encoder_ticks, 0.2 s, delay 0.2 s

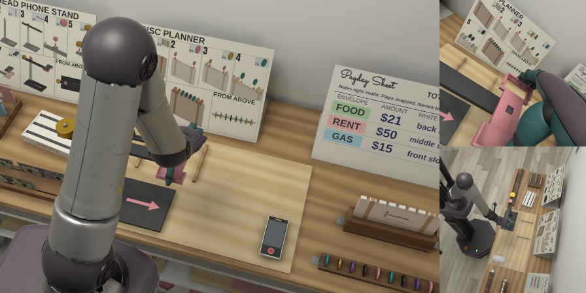R joints 12 32 0 132 -26 -23 16, 449 -36 297, 1 5 -100, 100 -1 1, 96, tips 17 -22 117, 21 118 117, 4 117 119, -12 117 115, -28 109 99. Torso joints 906. Base. Camera -233 -294 1359, 57 13 -81, 27 -96 3
2186,2408,2044,3555,1756,1791,2234,96,17,-22,117,21,118,117,4,117,119,-12,117,115,-28,109,99,906,0,0,2048

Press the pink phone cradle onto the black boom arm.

2190,2401,2047,3557,1752,1797,2238,96,15,-18,119,22,115,118,4,116,119,-12,117,116,-28,110,99,907,0,0,2048
